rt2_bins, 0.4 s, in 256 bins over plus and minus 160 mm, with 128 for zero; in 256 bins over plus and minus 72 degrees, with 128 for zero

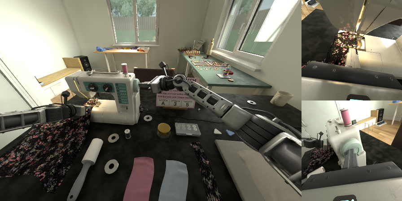R 612 107 243, 34 90 -25, 94 -35 1, 0. L 576 443 94, 87 0 -50, -3 -100 -5, 0. Base. Head 6 34. Camera 127 7 478, 82 8 -56, 10 -99 0

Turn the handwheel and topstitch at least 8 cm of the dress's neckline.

0 136 128 100 128 128 128 254 130 127 128 128 128 128 254 128 128 128 128 128
